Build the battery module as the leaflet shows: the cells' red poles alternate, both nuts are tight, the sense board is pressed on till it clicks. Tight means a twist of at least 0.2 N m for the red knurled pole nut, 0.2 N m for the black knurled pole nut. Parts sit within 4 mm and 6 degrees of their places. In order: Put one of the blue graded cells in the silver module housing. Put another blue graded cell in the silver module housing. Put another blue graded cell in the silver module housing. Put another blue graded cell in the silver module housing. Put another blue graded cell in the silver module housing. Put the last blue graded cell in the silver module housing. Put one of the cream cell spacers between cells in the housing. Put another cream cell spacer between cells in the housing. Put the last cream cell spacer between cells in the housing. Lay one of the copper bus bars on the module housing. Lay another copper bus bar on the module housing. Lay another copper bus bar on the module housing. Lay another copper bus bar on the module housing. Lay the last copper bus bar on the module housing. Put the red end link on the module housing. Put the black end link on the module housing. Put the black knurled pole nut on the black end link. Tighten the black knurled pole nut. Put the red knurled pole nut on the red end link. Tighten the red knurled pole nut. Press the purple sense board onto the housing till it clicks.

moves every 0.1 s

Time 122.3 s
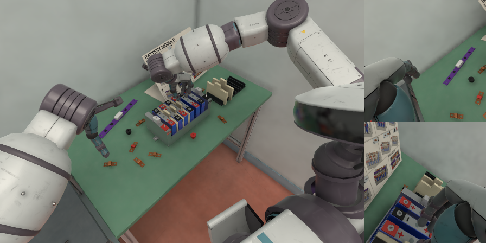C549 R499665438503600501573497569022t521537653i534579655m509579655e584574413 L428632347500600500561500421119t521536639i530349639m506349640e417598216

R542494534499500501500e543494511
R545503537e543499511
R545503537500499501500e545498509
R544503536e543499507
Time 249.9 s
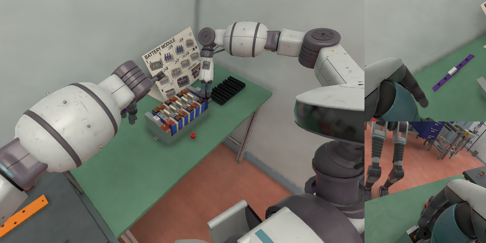C549 R529673450502600501465501406020t521537653i533577654m509577655e630604425 L450637371500600500577500436011t522464653i523419655m509446593e413581252

R501499500500558502500t503523493i499490497m499489495e564492491
R501499499500555502500m499488495
R501499499500549502500e548483488
R500499499500542503500i498490497
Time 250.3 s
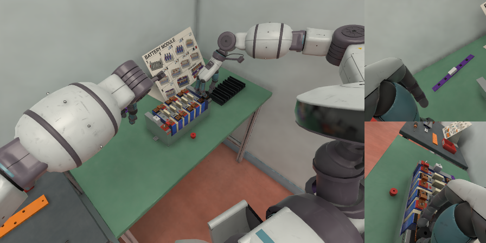C549 R530673450502600500409502458018t521539653i534577654m509577654e652600421 L450637371500600500577500436011t522464653i523419655m509446593e413581252

R500499499500538502500t503522493
R500498499500535502500e519473491
R500499499501531501500 Le500501501
R499498499501527501500
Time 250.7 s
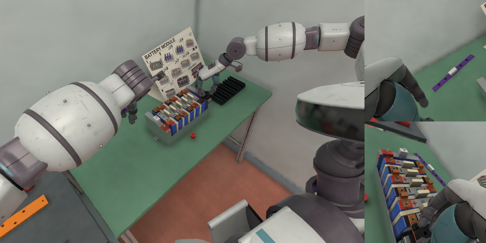C549 R530673450500600500400500507018t522538653i533577654m508576654e659589418 L450636371500600500577500436011t522464653i523419655m509446593e413580252

R499499499501526501500
R499499499501525500500e501482496
R499499499501526500500e503499499
R499499499500529500500e505517502
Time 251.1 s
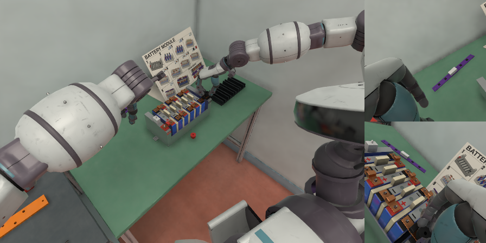C549 R529673449500600500410500543018t521538653i533577654m508576654e660584416 L450637371500600500577500436011t522464653i523419655m509446593e413581252

R499499499501530500500e503528505
R499499499501531500500
R499499499501535500500
R498499499501541499500
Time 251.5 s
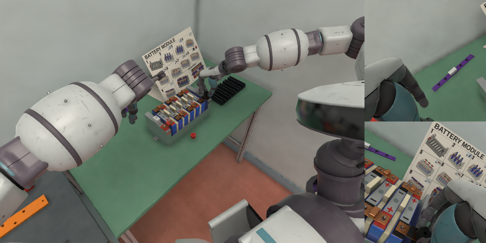C549 R529673449499600499438500578018t521539653i533577654m508576654e659591418 L450637371500600500577500436011t522464653i523419655m509446593e413580252

R498499500501546499500e463497511
R498499500501552499500
R498499500500558498500e438495511
R498499501500561498500t502522493m500490496
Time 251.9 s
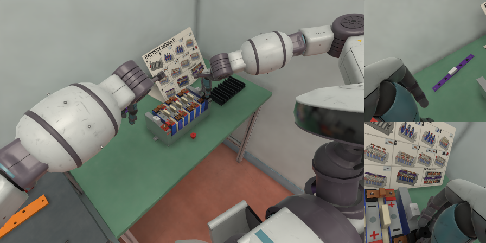C549 R529673449498600499506501600018t521538653i533577654m508576654e641591422 L450637371500600500577500436011t522464653i523419655m509446593e413581252

R498499501501561498500e434502506
R499499500501561497500e435495502 Le500504501
R499499500500560497500e436478497
R500499500500552497500e446474493
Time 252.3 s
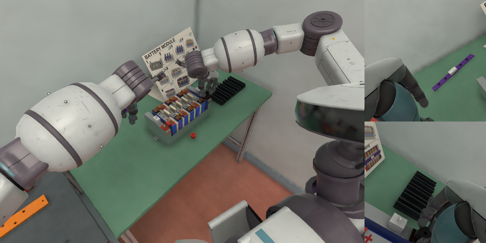C549 R529673449498600500580501560018t521538653i533576654m509576654e617589423 L450637371500600500577500436011t522464653i523419655m509446593e413581253

R500498501500540498500e461478492 Le501496499
R501498501500523498500
hold
hold
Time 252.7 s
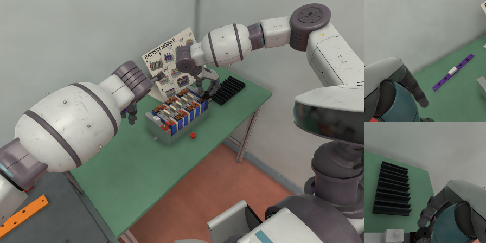C549 R529673449500600501596500527018t521538653i533576654m509577654e606584421 L450637371500600500577500436011t522464653i523419655m509446593e413581252

hold
R501498500t502517495i499492498m500492497
Rt501506498i500497499m500497499
R501497500t500499500i500501500m500501500
R501496500500498500500
R500495500500487500500i500501500m500501500e505492499
